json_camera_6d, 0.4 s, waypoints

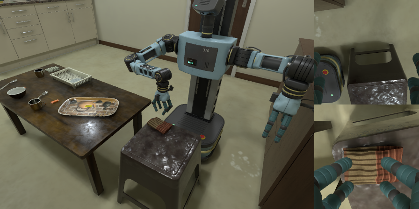R 28 31 1051, -2 82 57, 75 39 -53, 35, tips 18 -26 131, 19 26 131, -19 26 131, -19 -26 131. L 422 79 644, -1 82 57, -61 44 -65, 112, tips 19 66 131, 19 -66 131, -19 -66 131, -19 66 131. Camera 705, 1 -82 -57
{"right": {"position": [0.028, 0.031, 1.051], "rotation": [0.660, -0.422, 0.621, 0.751, 0.389, -0.534], "gripper": 0.035, "thumb": [0.018, -0.026, 0.131], "index": [0.019, 0.026, 0.131], "middle": [-0.019, 0.026, 0.131], "ring": [-0.019, -0.026, 0.131]}, "left": {"position": [0.422, 0.079, 0.644], "rotation": [0.789, 0.360, -0.497, -0.614, 0.444, -0.653], "gripper": 0.112, "thumb": [0.019, 0.066, 0.131], "index": [0.019, -0.066, 0.131], "middle": [-0.019, -0.066, 0.131], "ring": [-0.019, 0.066, 0.131]}}

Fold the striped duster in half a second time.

{"right": {"position": [0.031, 0.043, 1.059], "rotation": [0.343, -0.484, 0.805, 0.933, 0.274, -0.233], "gripper": 0.015, "thumb": [0.018, -0.013, 0.128], "index": [0.019, 0.007, 0.126], "middle": [-0.019, 0.006, 0.126], "ring": [-0.019, -0.006, 0.126]}, "left": {"position": [0.422, 0.078, 0.644], "rotation": [0.789, 0.359, -0.498, -0.614, 0.444, -0.653], "gripper": 0.112, "thumb": [0.019, 0.066, 0.131], "index": [0.019, -0.066, 0.131], "middle": [-0.019, -0.066, 0.131], "ring": [-0.019, 0.066, 0.131]}}
